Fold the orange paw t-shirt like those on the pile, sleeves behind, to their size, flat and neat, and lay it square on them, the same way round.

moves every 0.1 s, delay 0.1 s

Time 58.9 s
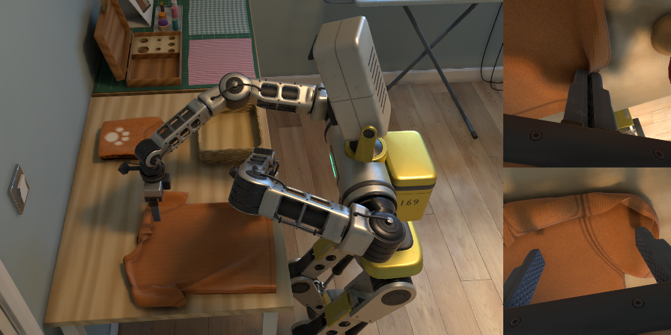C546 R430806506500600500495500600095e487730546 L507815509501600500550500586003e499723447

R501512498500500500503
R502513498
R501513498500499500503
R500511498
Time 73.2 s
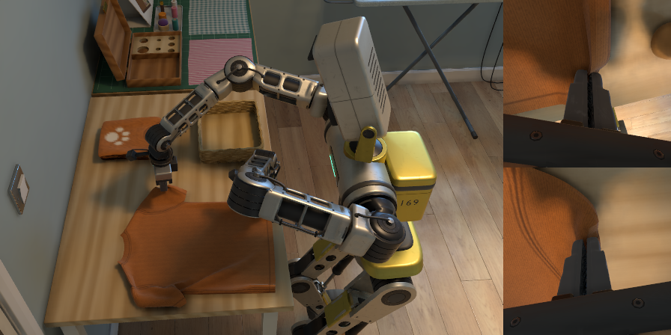C546 R432806524493600505477493597003e490727561 L507812508499600507538494592002e498720443

R501486491503501503500 L500494497503493500500
R501486490503501503500 L500494497504493500500
R500486489503501504500 L500494497504493501500
R500486487503501504500 L500494496504492501500
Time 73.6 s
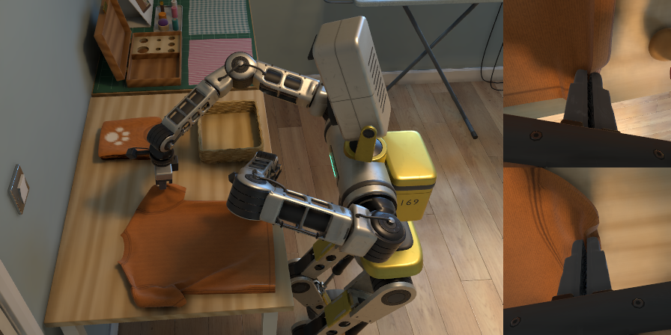C546 R432800520488599510479488597003e490722559 L507809507498599513528488595002e498718439

R501486485503501504500 L501495496504492500500
R501487483503501504500 L500495495504492500500
R500488482503501504500 L500495495505492500500
R501490481503501504500 L501495494505492500500
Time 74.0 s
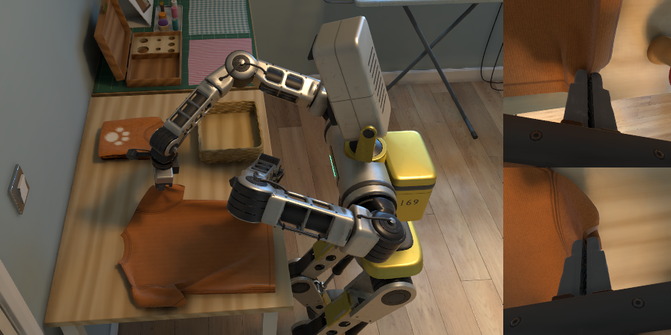C546 R432794513482597515482482597003e490718555 L507807505495598519516482597002e499715435

R501490480503501504500 L500496494504492500500
R501491479503501504500 L500496494504491500500
R501493478503501505500 L500496494505491501500
R501495477504501505500 L500497493505491501500
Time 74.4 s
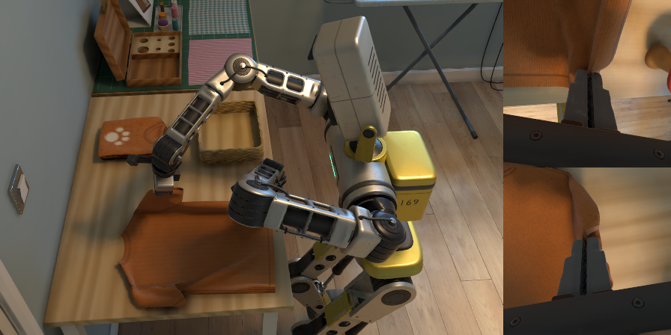C546 R433790504476595519485477596003e490715547 L507805503492596525504475597002e499713430

R501497479503501504500 L501498494504492500500
R500499487502501502500 L500499496
R500500496 L500500499501499500500e501497500
hold
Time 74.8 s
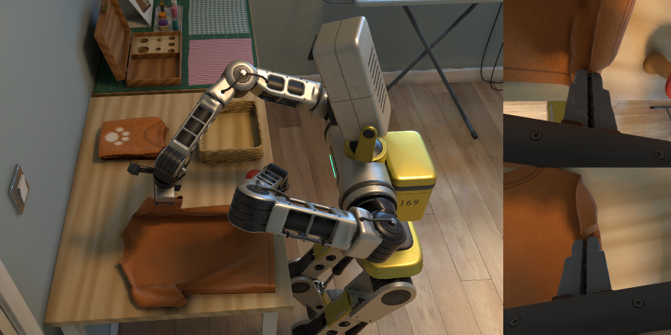C546 R433789497472593524487472595003e490714539 L507804500489595529495470595002e500712426

hold
hold
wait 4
R501498490501501503500 L500499497502496500500
R501497481503502505500 L501498495504492500500
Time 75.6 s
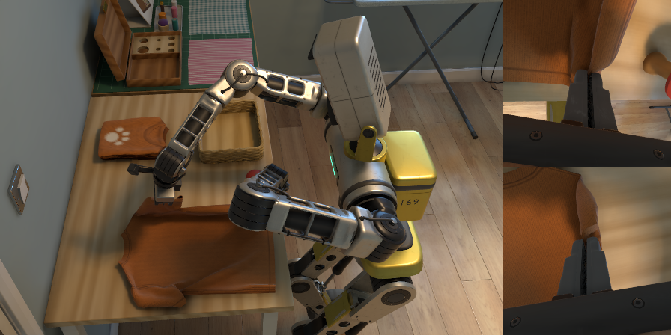C546 R433789497472593524487472595003e490714538 L507804501488595529495470595002e500711427

R501499477504502505500 L501498493505491500500
R501503478504502504500 L500500493504492500500
R501506479503501504500 L500501494504492500500
R501507479503501505500 L500502494505491501500
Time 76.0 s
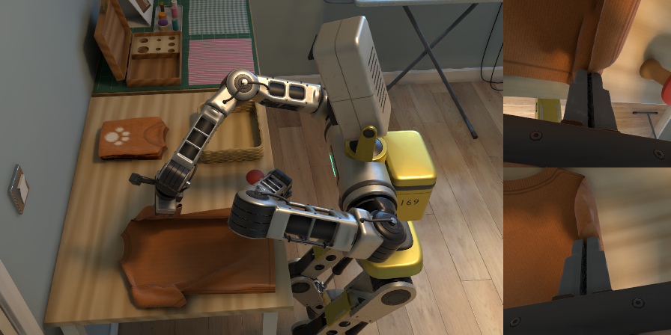C546 R434788488466590529492467594003e490715528 L507803498484593533484464592002e500712422

R501508480503501505500 L500502494505491501500
R501509482503501504500e500517481 L501503495504492500500
R501511484503501504500e499521483 L500504496504492500500
R501512485503501504500e501521484 L500504496504492500500e497518488
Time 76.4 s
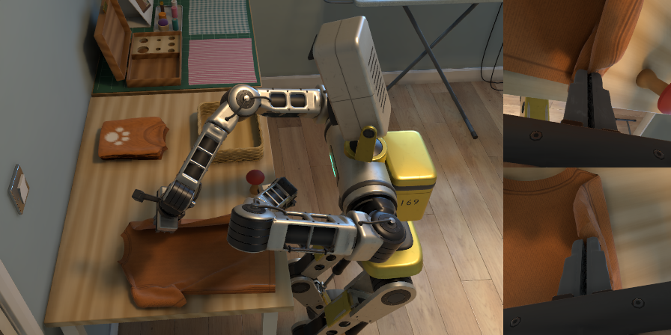C546 R434792479461586534496462592003e491720519 L507804495479590538472458586002e499717417

R501512486503501504500e501521485 L500504495504492501500e497521486
R500512488503501504500e502521486 L500504496504493501500e498522488
R500513490503501504500e503521487 L500504498504493500500e499523490
R501514491503501504500e503521488 L500504498504493500500e500523490
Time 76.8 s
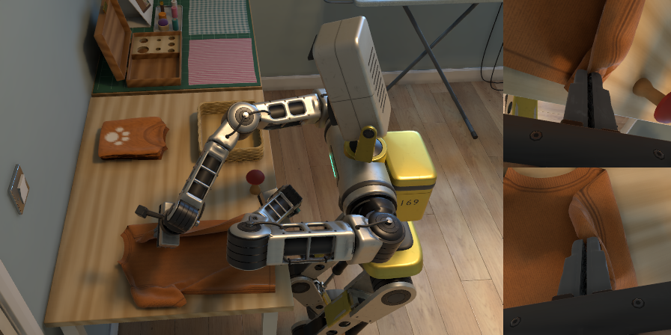C546 R434797473457582538500458591003e491729512 L507806494474588540463452580002e498726411

R501514492502501504500 L500505498504494501500e500521491
R500513494502501504500 L500505498504494501500e501522492
R500513495503501503500 L500505498503494500500e501522493
R500512496503501503500e505520491 L500505499503494500500e502522493
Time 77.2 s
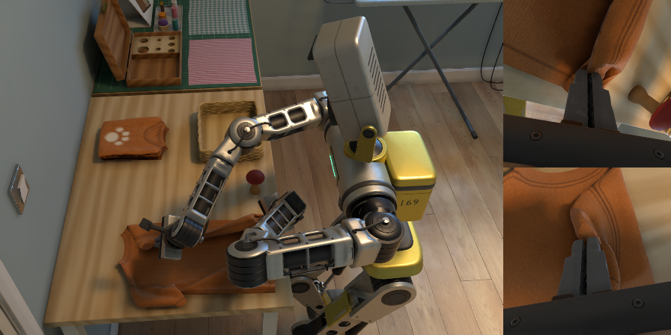C546 R435803470453577542504454589003e493737506 L507808493469585543456447572002e498735407

R500512497502500503500 L500504499503495500500e503520494
R500511498501500503500 L500504500502495500500e503520496
R500510499501501503500e504512495 L500504500502495500500e503519496
R500508500502501502500e504513496 L500504500502496501500e502515496
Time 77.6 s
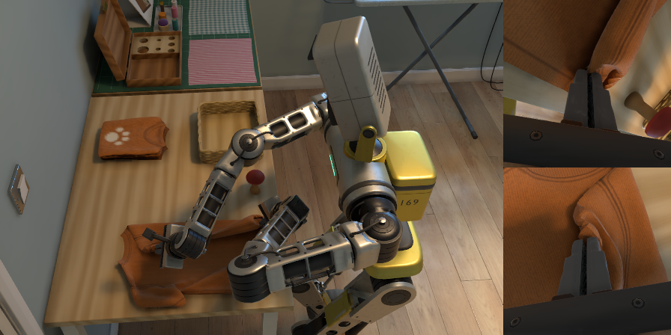C546 R435809468450574545507452587003e495744503 L507810492466583543450445566002e499744405

R500505500 Le501509498
hold
R500500500
hold
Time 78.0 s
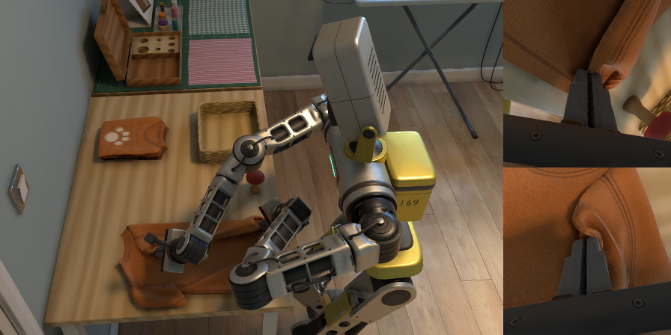C546 R435811468449572547509450586003e497748502 L507811492463582544448443564002e500749404

hold
L500500498500502499500
L501500497500505498500e504499489
R499500501 L501500495500507498500e507503483
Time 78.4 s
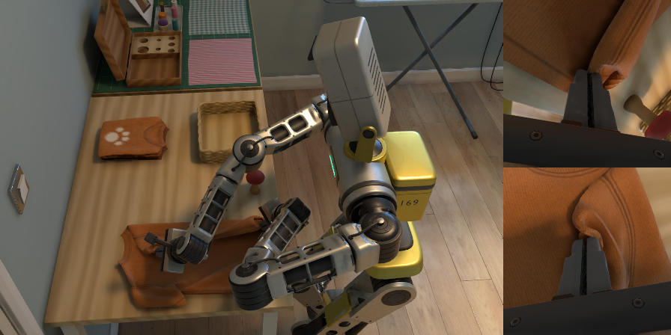C546 R435811468449572547509450586003e497747502 L507811492465583544449444565002e500748403

L501500494499508498500e508505483
L502500494499509497500e507500484
R500500501 L501500495499508497500e506499487
L500499497499505498500e503498492
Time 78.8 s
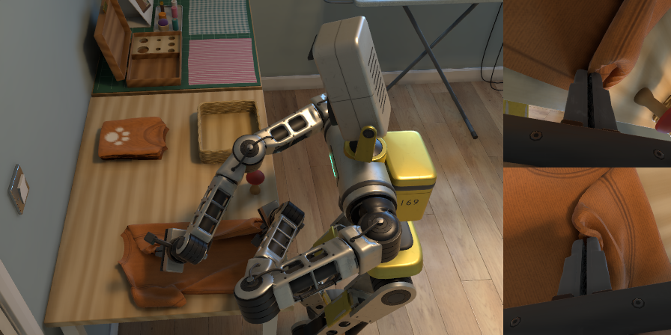C546 R435811468449572547509450586003e496747502 L508811489474584547455446571003e503749396

R500500501
L500500499500501500500
hold
hold
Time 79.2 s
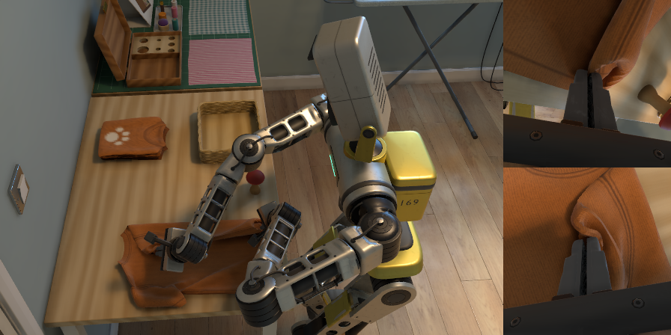C546 R435811469449572547509450586003e496747503 L508811489477585548457447573003e504749394

R500498499500500500507 L501499499499500500507
R500497497500500500515 L502498498499501500515
R500497496 L502498497499502500500
R501497497500500500508 L502498497499501500508
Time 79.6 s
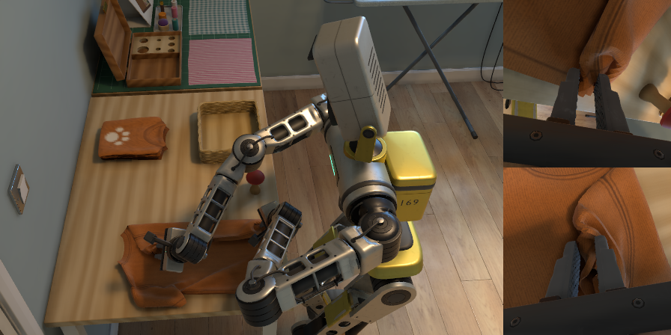C546 R435810468449572547509450586018e496747502 L509810488477585547458448574018e504748394

R501497498 L502498497498501499500
R500497497 L501497497498502499500
R500496495498500501500 L502496496497502498500
R501494493497499501500 L503495493496503497500
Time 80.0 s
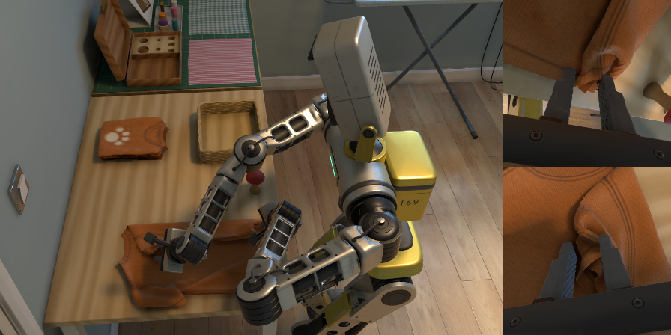C546 R435809467449572546509451587026e497747501 L509809487479587545459450577026e504746394

R501493492496498501500 L503495493495503497500
R501494492496499502503 L503495493495503497504
R501494492496499502500 L503495493495503497500
R502494491496499501500 L503495492495503497500
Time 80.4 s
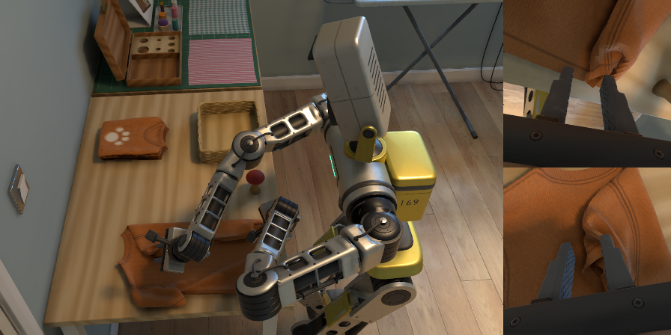C546 R435806463446574541508456589029e496744502 L511807483485591539461458582030e504740393

R501494492496499501500 L503494492495503497500e500485500
R501493493495499501500 L502494492495503497500e500484501
R502489501494499498500 L499491488493504498500
R504484509493499495503 L497488483492506499503
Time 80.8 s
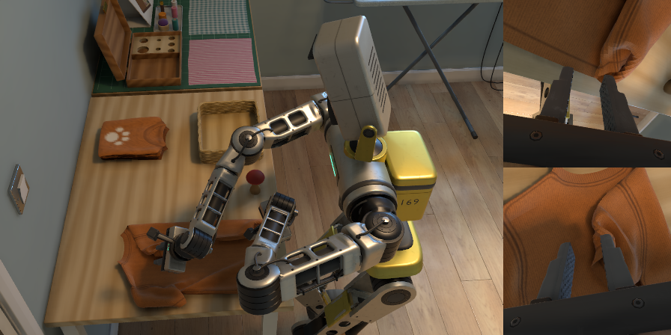C546 R436803460445576535507463593029e495741503 L512804480491594533463467587030e504734393

R505481512492499493500 L495486481492506499500
R506481512491500493503 L495486480491505499500
R505481512491500493500 L495486480491505499500
R505481512492499493500 L495485481491506499500
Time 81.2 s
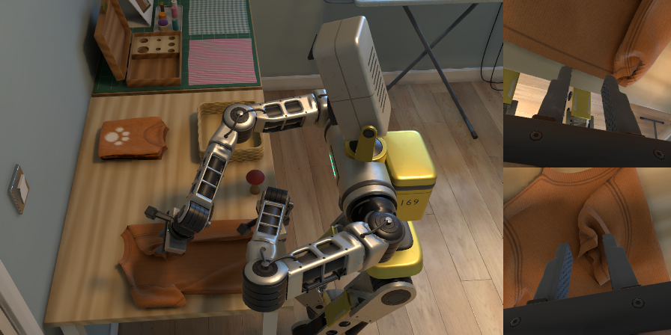C546 R438795465452585524503474597033e490734516 L510798471495598521471479593033e506726391

R505481511492499493500 L495485481491506499500
R505483511492500493500 L495487482492505499500
R503489507 L497492489495503499500
hold
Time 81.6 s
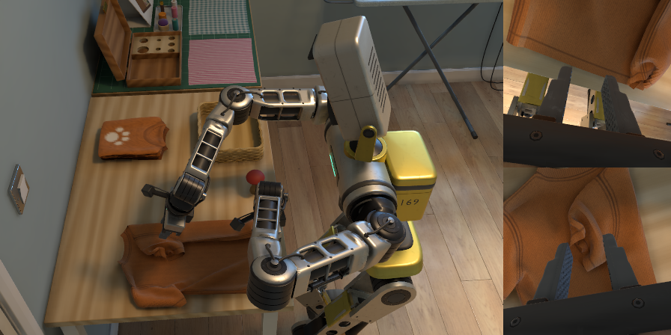C546 R440787470461591513500486599033e487729529 L508792463497600509478490597033e509721388

hold
R500500500500500500500
hold
L500500501500500500497
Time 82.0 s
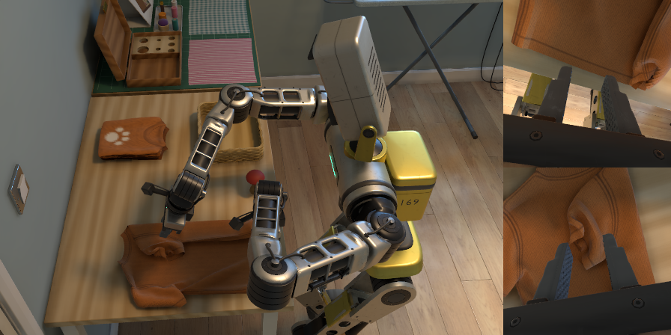C546 R441786470461591513500486599033e487728530 L508792463498600509478491597033e509720388

R498501503499500499500 L500500505500499500500
R496502505499501498497 L499501511499498500497
R494503507498501498500 L498502516499497500500e490495520
R493504507497501498500 L498502518499496500495
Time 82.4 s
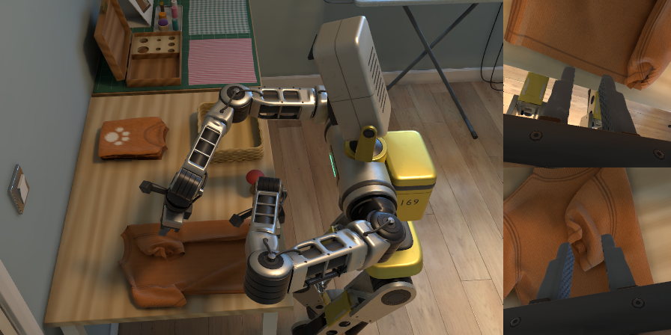C546 R439787471463592512501487599030e487729531 L508792466498600508476492597027e507720391

R493506508497501498500 L499503519499496499500
R493507509498501498500 L499505520498496499495
R493508509497501497500 L499507521498496500500
R493510508496502497497 L499508522499496500495
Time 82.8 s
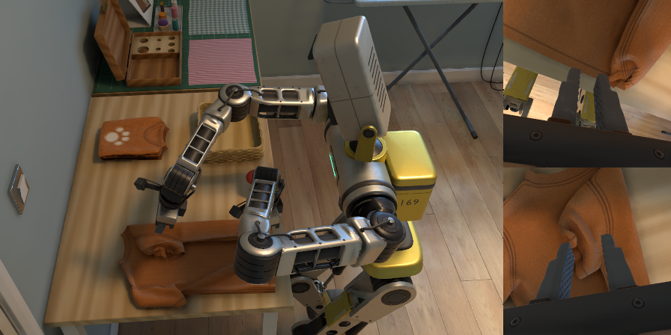C546 R436790475466594509502491600030e486730534 L507794475498600505470495595017e502719401

R494512507497502497500 L499509521499495499500
R495513506497501497500 L499510520498495499496
R496515505497501497500 L500512519498495500500
R498515503497501497497 L500512518498495500495
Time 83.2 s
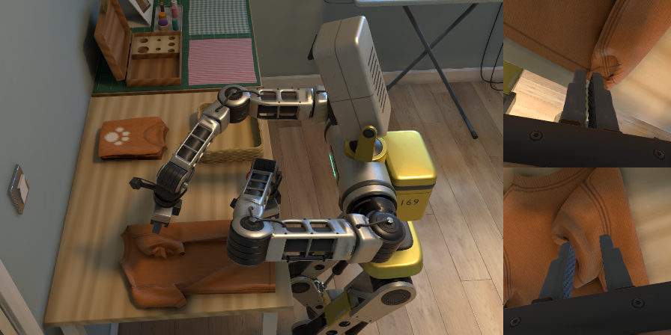C546 R434795478471596505504496600027e486734537 L507798484499600502463498593005e498721413

R499515501497501498500 L499512516499496499500
R499516501497501498500 L499513515499496499500
R500517500 L500514513500496500500
R500518500 L501515512500496500500
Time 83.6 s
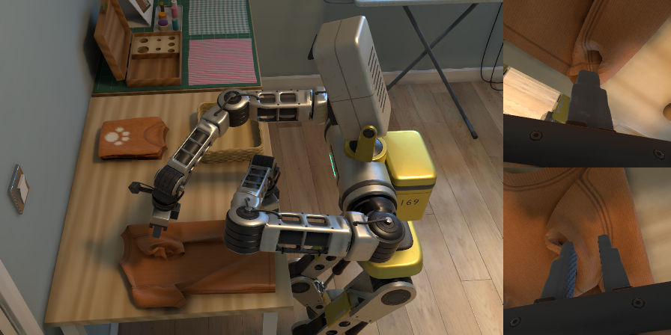C546 R433802479475597501505500600024e486738538 L506804491500600500457500590000e496725423

R500518500 L501516510500496500500
R500518500 L500516508500496501500
R500516500 L500514506500497501500
R501513500 L500512505501498500500
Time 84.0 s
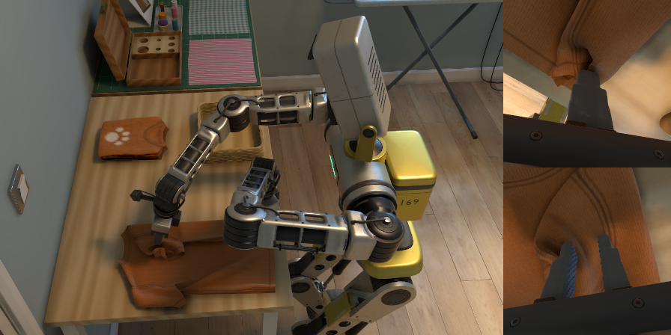C546 R433810479475597501505500600024e486743537 L506811495499600500452500588000e495729429

R500508499 L501507503
hold
R500500500
hold
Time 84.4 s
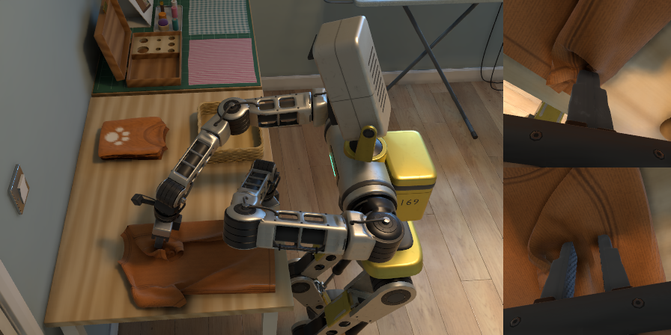C546 R433813478475597501505500600024e486745537 L507813496500600500451500587000e495731430

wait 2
R500501500 L500501500
L500502500
R500501500500501500508 L500502500500499500510
R499501499 L500502499500499500509
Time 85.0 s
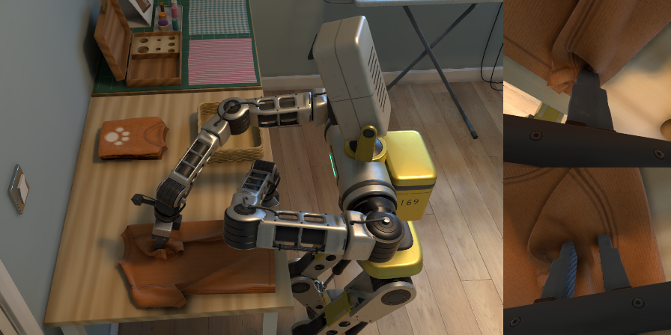C546 R433813479475597501506500600024e486745537 L507814496500600500451499587000e495732430

R499501497500500500508 L501501498500500500506
R500501496 L502501497
R500501495500500500509 L502501496499500500507
R500501495 L502501496
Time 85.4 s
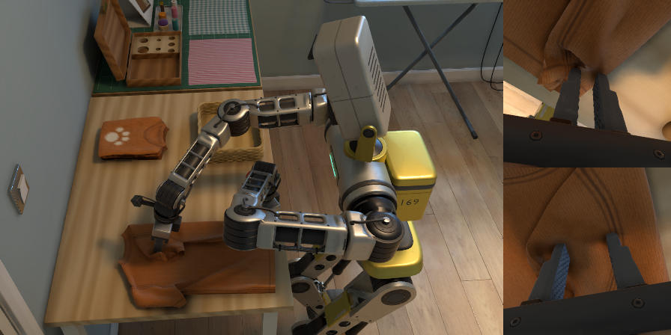C546 R433813477475597501506500600049e486745536 L507814495499600500450499587022e495732430

R500502495500500500508 L502502496500500500506
R499502495 L502502497
R499500495500500500508 L502500497500500500507
R500500495 L502500496
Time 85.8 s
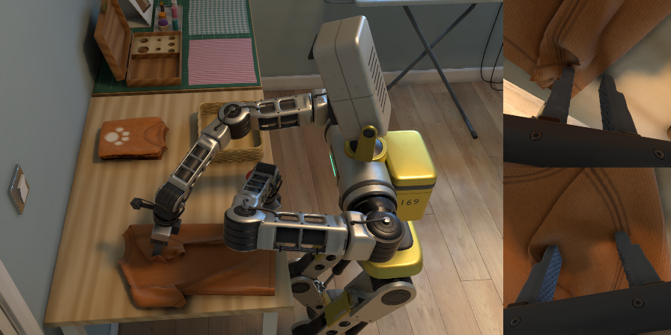C546 R433814475475597501506500600065e487745533 L508814494499600500450500587034e495732429

R500499495500499500508 L502501496500500499506
R500499495 L502502497
R499501496500500500509 L502502497500500500507
R499502495 L502501497
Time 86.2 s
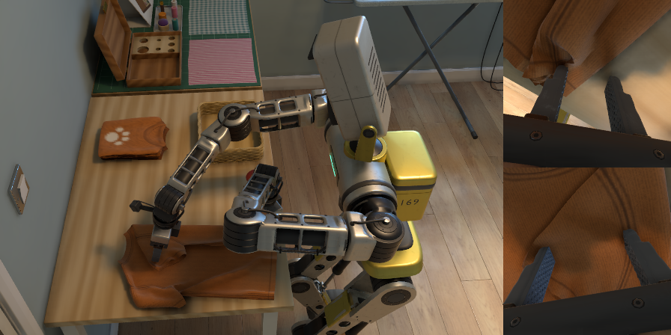C546 R433813473475597501505500600082e487746531 L509814493500600500450500587047e495731428

R499501495500500500508 L502502496500500500506
R499501495 L502502496
R500500495500500500508 L502502497500500500507
R500499495 L502502497
